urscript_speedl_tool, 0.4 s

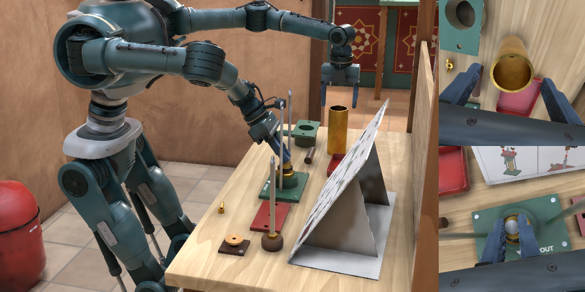R 162 585 1398, 55 82 -17, -30 1 -95, 17. L 354 514 1637, 0 100 1, 96 0 -30, 82. Base. Camera 681, -1 37 93, 100 3 0

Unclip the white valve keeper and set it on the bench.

speedl(in_tool([0.020, -0.001, -0.070, 0.00, 0.00, 0.00]), a=5) # right
rq_move(239) # right
speedl(in_tool([-0.054, -0.067, -0.027, -0.13, 0.01, 0.28]), a=5) # left
rq_move(140) # left
set_base([0.000, 0.000, 0.000])
